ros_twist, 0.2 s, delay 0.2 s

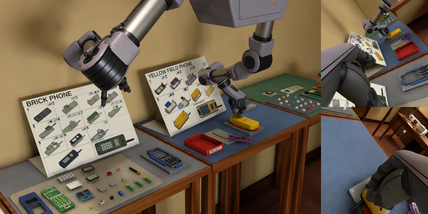R 304 -372 57, 0 0 -100, -88 -47 0, 6, tips 16 36 124, 21 57 125, 5 57 125, -11 40 63, -27 38 57. L 320 281 293, 0 -17 -98, -18 97 -17, 96, tips 15 12 123, 26 -105 124, 5 -106 125, -16 -106 122, -40 -102 103. Base. Camera -834 987 767, 73 -58 -36, -63 -78 -3

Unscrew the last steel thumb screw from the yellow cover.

right_twist: {linear: {x: 0.003, y: 0.001, z: 0.000}, angular: {x: -0.02, y: -0.01, z: 2.09}}
right_gripper: {position: 0.000}
right_thumb: {thumb_x: 0.000, thumb_y: 0.000, thumb_z: 0.000}
right_index: {index_x: 0.000, index_y: 0.000, index_z: 0.000}
right_middle: {middle_x: 0.000, middle_y: 0.000, middle_z: 0.000}
right_ring: {ring_x: 0.000, ring_y: 0.000, ring_z: -0.007}
right_little: {little_x: 0.000, little_y: 0.000, little_z: -0.008}
left_twist: {linear: {x: 0.000, y: 0.000, z: 0.000}, angular: {x: 0.00, y: 0.00, z: 0.00}}
left_gripper: {position: 0.096}
left_thumb: {thumb_x: 0.000, thumb_y: 0.000, thumb_z: 0.000}
left_index: {index_x: 0.000, index_y: 0.000, index_z: 0.000}
left_middle: {middle_x: 0.000, middle_y: 0.000, middle_z: 0.000}
left_ring: {ring_x: 0.000, ring_y: 0.000, ring_z: 0.000}
left_little: {little_x: 0.000, little_y: 0.000, little_z: 0.000}
cmd_vel: {linear: {x: 0.000, y: 0.000}, angular: {z: 0.00}}
